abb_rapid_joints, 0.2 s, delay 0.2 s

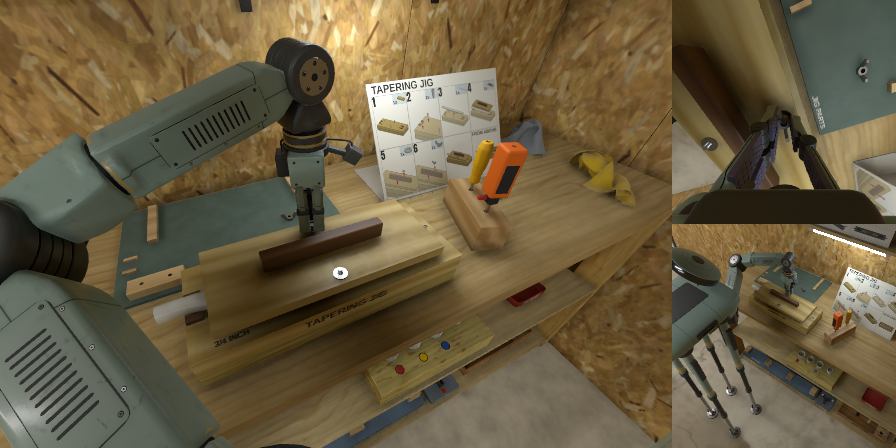R joints -35 107 68 107 66 104 31, 622 -166 134, 0 -1 -100, 94 -35 0, 15. Torso joints 618. Base. Camera 233 -35 476, 68 -32 -66, -42 -91 0
MoveAbsJ [-34.8,107.2,68.2,107.2,66.3,104.1,31.4], vmax, fine, tool0;
g_MoveTo 15.0;
Set_torso [618.3];
Set_base [0.0,0.0,0.0];

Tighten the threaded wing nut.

MoveAbsJ [-34.7,107.4,68.4,107.1,66.1,104.3,84.1], vmax, fine, tool0;
g_MoveTo 10.3;
Set_torso [617.5];
Set_base [-0.1,0.1,0.0];
